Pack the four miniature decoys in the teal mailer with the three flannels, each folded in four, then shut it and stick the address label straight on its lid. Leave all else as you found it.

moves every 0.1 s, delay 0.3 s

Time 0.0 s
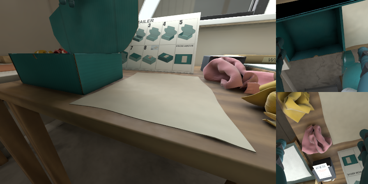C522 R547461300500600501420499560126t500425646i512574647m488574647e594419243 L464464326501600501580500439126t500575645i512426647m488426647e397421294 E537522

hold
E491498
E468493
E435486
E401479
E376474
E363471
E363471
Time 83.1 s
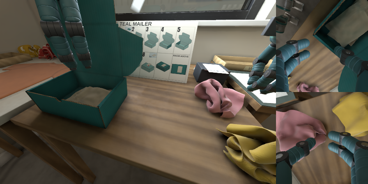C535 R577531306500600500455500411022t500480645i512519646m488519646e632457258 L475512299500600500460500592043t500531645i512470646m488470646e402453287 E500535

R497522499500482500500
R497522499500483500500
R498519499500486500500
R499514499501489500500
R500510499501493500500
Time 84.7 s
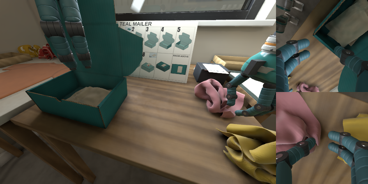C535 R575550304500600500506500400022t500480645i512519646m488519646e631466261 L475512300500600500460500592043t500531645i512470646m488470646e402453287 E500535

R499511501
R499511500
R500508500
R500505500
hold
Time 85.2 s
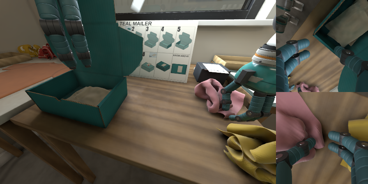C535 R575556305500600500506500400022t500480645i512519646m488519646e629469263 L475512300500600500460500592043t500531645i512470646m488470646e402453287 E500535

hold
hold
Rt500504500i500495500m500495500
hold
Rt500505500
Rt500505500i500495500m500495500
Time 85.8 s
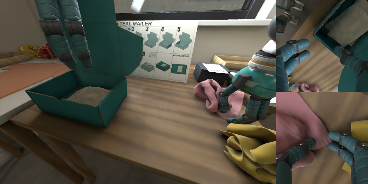C535 R575558305500600500506500400022t500480645i512519646m488519646e629470263 L475512300500600500460500592043t500531645i512470646m488470646e402453287 E500535

R500501500i500495500m500495500
Rt500505500i500495500m500495500
Rt500505500i500495500m500495500
Rt500505500i500495500m500495500
Rt500505500i500494500m500495500
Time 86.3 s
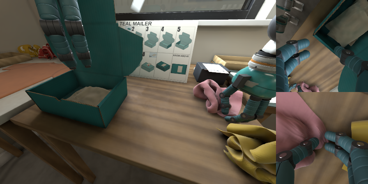C535 R575558305500600500506500400008t500487645i512512647m488511647e629470263 L475512300500600500460500592043t500531645i512470646m488470646e402453287 E500535

Rt500505500i500494500m500495500
Rt500505500i500494500m500495500
Rt500505500i500493499m500495500
R500501500t500502499i500497498m500498499
Rt500511495i500490495m500491496
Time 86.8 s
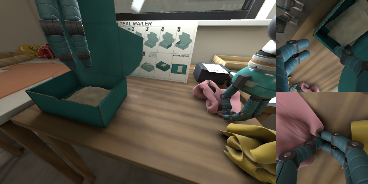C535 R575558305500600500506500400000t500493646i512506648m488505647e629470263 L475512300500600500460500592043t500531645i512470646m488470646e402453287 E500535

Rt500519489i500483491m500485492
Rt500524486i500479489m500481490
hold
Rt500517490i500483491
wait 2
R500497500
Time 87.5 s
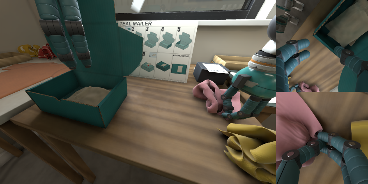C535 R575558305500600500506500400000t500499643i512500646m488499645e629470263 L475512300500600500460500592043t500531645i512470646m488470646e402453287 E500535

R500493499
R499489499
R499486499i500485492
R499484499500501500500
R498485499500502500500
R496485499500503500500m500487493
R497485500500504500500
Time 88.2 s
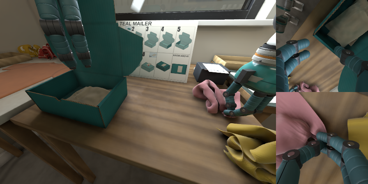C535 R574554305500600500506500400000t500500643i512498645m488498645e630468263 L475512300500600500460500592043t500531645i512470646m488470646e402453287 E500535

R497487500500504500500t500494503i500506502m500506502
R497488499500504500500
R498491499t500495502
R498494500500502500500
Rt500496501i500502500m500502500
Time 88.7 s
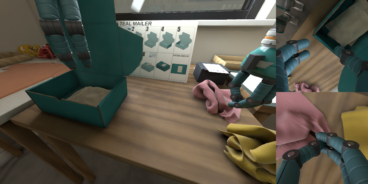C535 R573546304500600500500500400000t500500643i512499645m488499645e630464262 L475512300500600500460500592043t500531645i512470646m488470646e402453287 E500535

hold
R500500500m500503501
Rt500496501m500502501
hold
Rm500502501
Rt500496501
Ri500503501m500503501
R501502500500497500500t500494501i500505501m500505501
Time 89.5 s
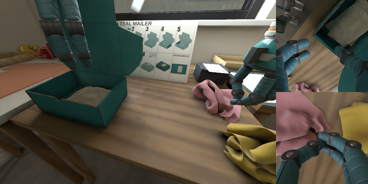C535 R572543304500600500497500400000t500499642i512502645m488502645e630463262 L475512300500600500460500592043t500531645i512470646m488470646e402453287 E500535

R502504501500494500500t500487502i500512502m500512502
R504507502500490500500t500481502i500517502m500517502
R505510503500486500500t500481503i500518503m500518503
R505511503500484500500t500490501i500510501m500510501
R505510503500484500500t500497501i500504500m500504500
R505511503500484500500
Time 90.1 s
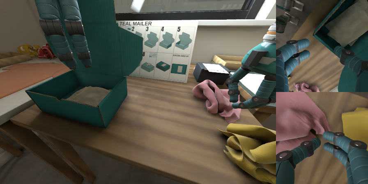C535 R573545305500600500508500400010t500486644i512513647m488513647e630464262 L475512300500600500460500592043t500531645i512470646m488470646e402453287 E500535

R505512503500485501500t500501500i500499499m500499499
R505514503500488501500
R504514503500491500500i500499500m500499500
R502514502500495500500t500501501i500499500m500499500
R501513501500498500500
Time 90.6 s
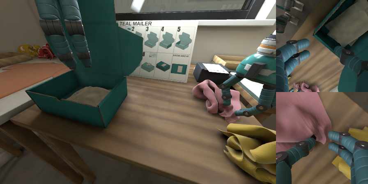C535 R576551306500600500536500407022t500480645i512519647m488519647e630466262 L475512300500600500460500592043t500531645i512470646m488470646e402453287 E500535

R501511501t500501501
R500508501t500501499i500497499m500497499
Rt500505498i500494498m500494498e499499502
Rt500507498i500492498m500492498
hold
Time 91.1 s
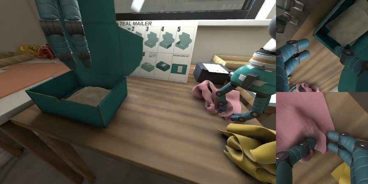C535 R577558307500600500542500409019t500482645i512518647m488518647e630470263 L475512300500600500460500592043t500531645i512470646m488470646e402453287 E500535

R501502499t500503499i500497499m500497499
Rt500500501i500499500m500499500
Rt500500501i500499500
Rt500506498i500495498m500495498
Rt500514494i500489496m500489496
Rt500516492i500487495m500487495
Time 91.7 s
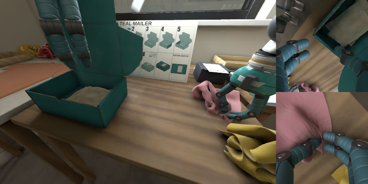C535 R577558307500600500542500409006t500488643i512510645m488510645e629469263 L475512300500600500460500592043t500531645i512470646m488470646e402453287 E500535

Rt500514493m500488495
Rt500513494i500490496m500488495
hold
R500501500500499500500i500490496m500488495
Rt500513493i500489495m500487495
hold
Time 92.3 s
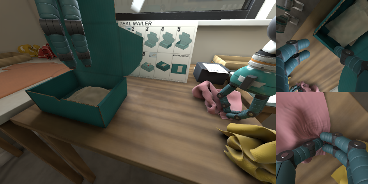C535 R577558307500600500542500409000t500494642i512505644m488507644e629470263 L475512300500600500460500592043t500531645i512470646m488470646e402453287 E500535

Rt500514493
R500498500i500489495
R499494500m500487494
R499489501500501500500i500488495
R499486501m500487494
R497484500500502500500
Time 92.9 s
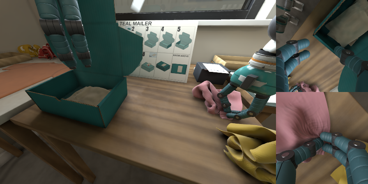C535 R577558307500600500543500410000t500494642i512505644m488507645e629469263 L475512300500600500460500592043t500531645i512470646m488470646e402453287 E500535

R495484501500504500500t500514492m500487494
R494484502500505499500
R494485501500505499500i500488494
R494485501500505500500
R494486501500505500500
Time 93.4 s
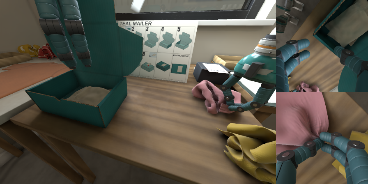C535 R575550308500600500539500408000t500494642i512504644m488505645e630466263 L475511300500600500460500592043t500531645i512470646m488470646e402453287 E500535

R494486502499506500500
R493485502499506500500
R494486501500505500500
R494488501500504500500
R496490501500503500500
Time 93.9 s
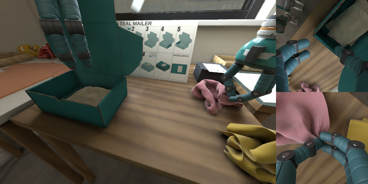C535 R572542309500600500530500404000t500494642i512504644m488505645e629464264 L475511300500600500460500592043t500531645i512470646m488470646e402453287 E500535

R497493501500503500500
hold
hold
R500500500
hold
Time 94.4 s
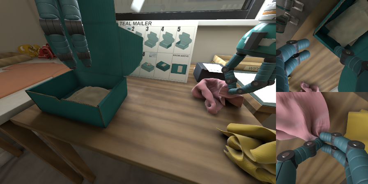C535 R570537309500600500523500403000t500494642i512504644m488505645e628462265 L475512300500600500460500592043t500531645i512470646m488470646e402453287 E500535

hold
R498495501500501500500
R494488501500503500500
R491480502500506500500
R489474503500507500500
R487472504500508500500e493488508
R487472503500509500500
R487471503500509500500
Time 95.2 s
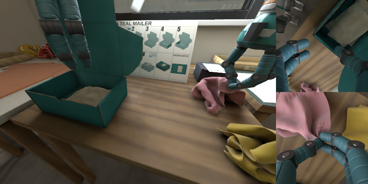C535 R567532309500600500518500402000t500494642i512504644m488505644e627460267 L475512300500600500460500592043t500531645i512470646m488470646e402453287 E500535

R487471503499508500500
R487470504499508500500
R488471504500508500500
R488471504500508500500
R489471503500508499500
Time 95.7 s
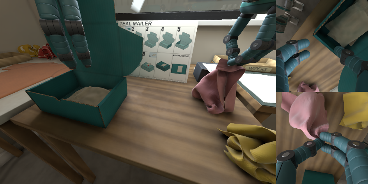C535 R560516311500600500503500400000t500494642i512504644m488505644e623454271 L475512300500600500460500592043t500531645i512470646m488470646e402453287 E500535

R489471503500508499500
R489470503500508500500e489485507
R490470503500508500500e489483506
R490470503500508500500
R490471502500507500500
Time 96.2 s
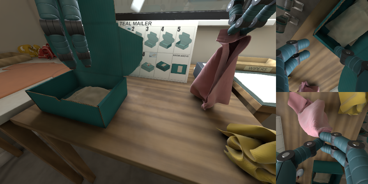C535 R554500313500600500488500401000t500494642i512504644m488504644e618449275 L475512300500600500460500592043t500531645i512470646m488470646e402453287 E500535

R490469503500507500500
R491470503500508500500
R491470502500508500500
R491470502500508500500e487482503
R491470503500507500500e486477501
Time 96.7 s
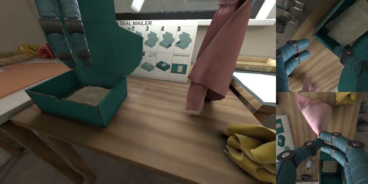C535 R548483309500600500473500404000t500494642i512504644m488504644e610440272 L474510295500600500461500592043t500531645i512470646m488470646e400451283 E500535

R491471502500507500500e488478499
R492476502500507500500e487480500
R494480502500505500500t500514493e492482497
R496487501500503500500e493488499
R498492500e496493499
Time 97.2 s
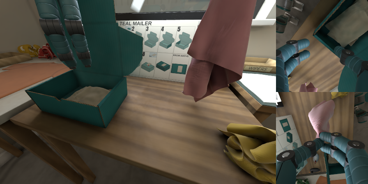C535 R544468316500600500460500408000t500494642i512504644m488504644e605432280 L475512300500600500460500592043t500531645i512470646m488470646e402453287 E500535

R500498500500501500500t500514492m500488494e498498499
Re500500500
hold
hold
E491493
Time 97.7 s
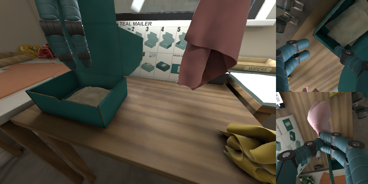C535 R542462316500600500455500411000t500495642i512504644m488504644e602426279 L475512300500600500460500592043t500531645i512470646m488470646e402453287 E500535

E468474
E438450
E415433
E413431
E434447
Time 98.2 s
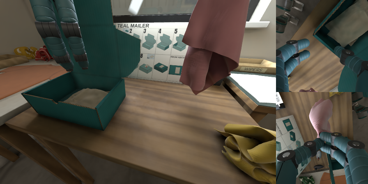C534 R540462317500600500457500410000t500495642i512504644m488504644e601426281 L474512299500600500458500591043t500531645i512470646m488470646e401453285 E498533

hold
hold
hold
hold
hold
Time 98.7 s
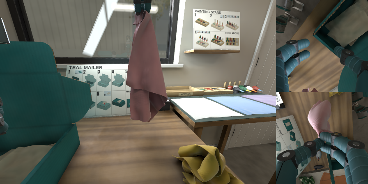C517 R501468320500600500493500400000t500495642i512504644m488504644e571432309 L446518279500600500428500569043t500531645i512470646m488470646e383459239 E476516

hold
hold
hold
hold
hold
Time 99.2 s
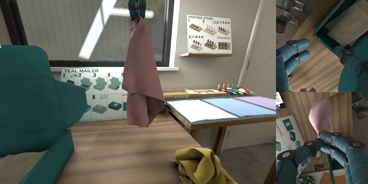C514 R501469321500600500497500400000t500495642i512504644m488504644e571433313 L448518278500600500425500566043t500531645i512470646m488470646e386460235 E475515

hold
hold
hold
hold
hold
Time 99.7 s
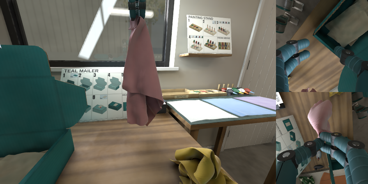C514 R501469321500600500497500400000t500495642i512504644m488504644e571433313 L448518278500600500425500566043t500531645i512470646m488470646e386460235 E475515

hold
hold
hold
hold
hold
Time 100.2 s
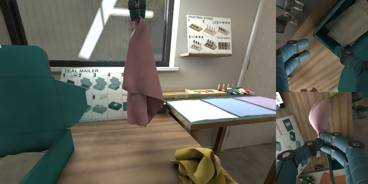C514 R501469321500600500497500400000t500495642i512504644m488504644e571433313 L448518278500600500425500566043t500531645i512470646m488470646e386460235 E475515

hold
hold
hold
hold
hold
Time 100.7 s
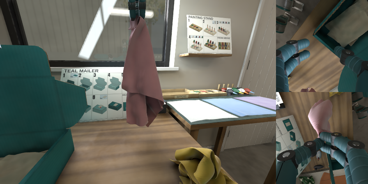C514 R501469321500600500497500400000t500495642i512504644m488504644e571433313 L448518278500600500425500566043t500531645i512470646m488470646e386460235 E475515

hold
hold
hold
hold
hold
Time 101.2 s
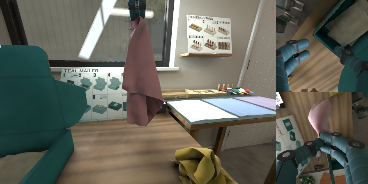C514 R501469321500600500497500400000t500495642i512504644m488504644e571433313 L448518278500600500425500566043t500531645i512470646m488470646e386460235 E475515

L504502503503501497500t500494500i500506500m500505500
L509504507505502493500t500490500i500510500
L513505510507504490500t500496500i500504500e495506494
L515506513509504489500t500496500i500504500m500504500
L517507513510504487500t500498500i500503500m500504500
L517508514511504487500m500504500
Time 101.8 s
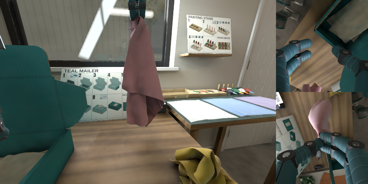C514 R501469321500600500497500400000t500495642i512504644m488504644e571433313 L450520280506600505427502568032t500524645i512476646m488474646e385461235 E475515

L517508514511504487500t500497500i500502500m500502500
L517508514510504487500t500491497i500506498m500506498
L518507514510505486500t500498500i500501500m500502500
L518508514511505487500t500494498i500505499m500506499
L517508514511504487500t500504502i500498501m500499501
